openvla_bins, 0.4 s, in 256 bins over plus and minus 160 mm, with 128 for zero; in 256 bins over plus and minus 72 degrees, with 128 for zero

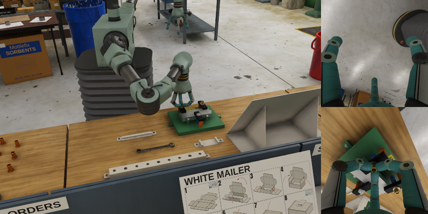R 105 -4 1386, 2 86 52, 80 -32 50, 8, tips 0 -13 132, 10 6 132, -10 7 132. L 122 -544 1960, 3 86 52, -1 52 -86, 142, tips 0 82 147, 71 -41 147, -71 -41 147. Base. Camera 788, -3 -86 -52

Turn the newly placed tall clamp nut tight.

128 128 128 128 128 128 30 128 121 130 137 133 132 118 133 133 128 128 128 128 128 128 255 128 128 128 128 128 128 128 128 128 128 128 128
